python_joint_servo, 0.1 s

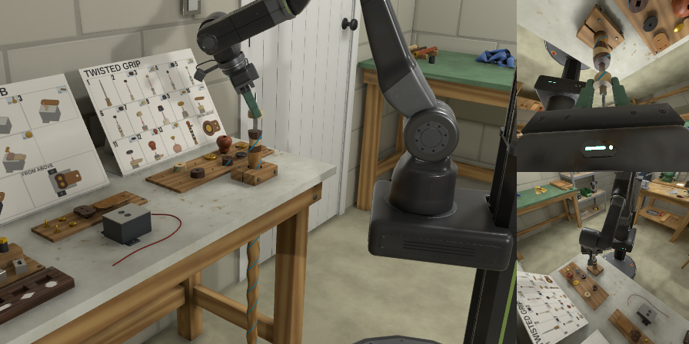R joints 0 35 81 -9 87 -21, 484 -104 183, -39 -16 -91, 38 -92 0, 30. Torso joints 422. Base. Camera 169 1306 600, 20 -91 -37, -98 -22 2
arm.servo_j([0.008, 0.617, 1.420, -0.164, 1.515, -0.360])
arm.gripper.move(0.030)
torso.move(0.422)
base.move(0.000, 0.000, 0.000)

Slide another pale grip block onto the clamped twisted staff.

arm.servo_j([0.007, 0.649, 1.449, -0.168, 1.449, -0.349])
arm.gripper.move(0.020)
